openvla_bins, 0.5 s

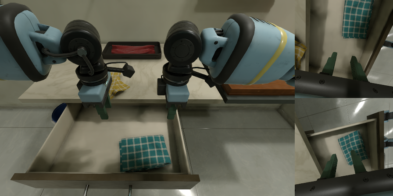R 72 38 400, 1 71 70, -1 70 -71, 35. L -130 38 398, -1 71 70, 0 70 -71, 36. Base. Head 0 45. Camera 1201, 0 -71 -71

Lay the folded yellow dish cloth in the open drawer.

128 128 128 128 128 128 82 128 128 128 128 128 128 83 153 165 128 128 128
